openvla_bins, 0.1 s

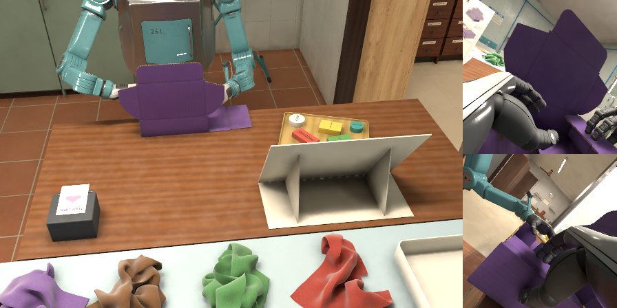R -300 -161 1715, 47 65 60, 88 -42 -22, 59, tips 15 12 124, 21 85 126, 4 86 125. L -122 -184 1718, -95 29 -6, -19 -44 87, 40, tips 15 -19 124, 21 -75 125, 4 -75 125. Base. Camera 1866, 0 -77 -63

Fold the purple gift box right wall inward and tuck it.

128 131 128 127 121 138 102 128 127 128 128 128 128 128 128 128 128 128 128 128 128 128 125 128 128 128 128 128 128 128 128 128 128 128 128
